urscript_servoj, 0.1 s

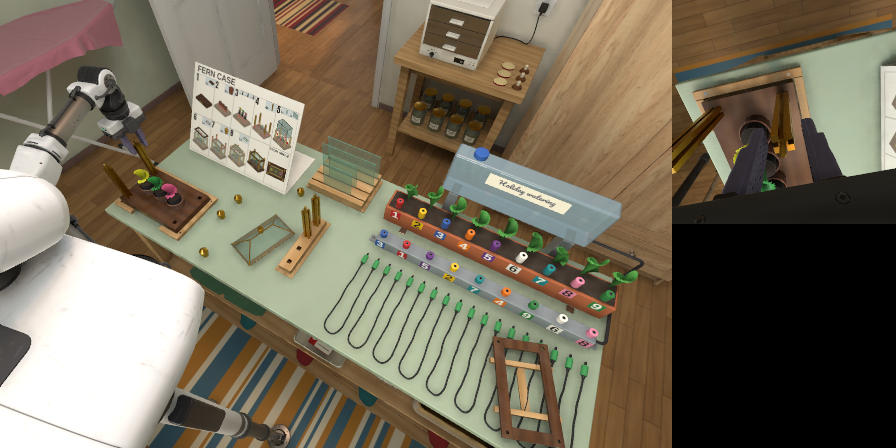R joints -77 100 87 71 -99 -96 109, 704 407 154, 0 -1 -100, 97 -23 0, 34. Torso joints 607. Base. Camera 118 -395 916, 54 15 -83, 29 -96 1
servoj([-1.3480, 1.7494, 1.5168, 1.2339, -1.7299, -1.6842, 1.8981])
rq_move(177)
set_torso([0.607])
set_base([0.000, 0.000, 0.0000])

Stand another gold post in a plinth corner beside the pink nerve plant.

servoj([-1.3436, 1.8085, 1.4915, 1.2312, -1.7783, -1.7270, 1.9107])
